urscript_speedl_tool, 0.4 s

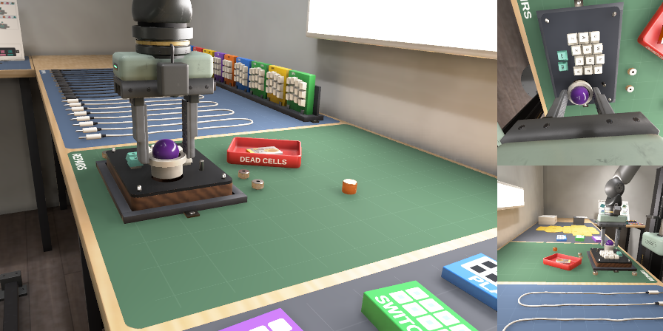R -100 171 529, 0 100 0, 89 0 46, 49. Base. Camera 235, 1 34 94, 100 -3 0

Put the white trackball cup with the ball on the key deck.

speedl(in_tool([0.000, 0.000, 0.018, 0.00, 0.00, 0.00]), a=5)
rq_move(165)
set_base([0.000, 0.000, 0.000])
